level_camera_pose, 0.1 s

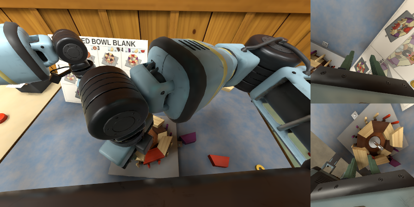R -50 320 88, 2 100 0, 50 -1 87, 33. L -231 355 304, -1 100 0, -26 0 97, 47. Base. Head -4 53. Camera 457, 0 80 61, 100 0 0
R488580272502600500550499587033 L442589326499600500474500597047 B500500500 E500500

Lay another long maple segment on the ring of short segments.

R485586271501600500544499590000 E501499
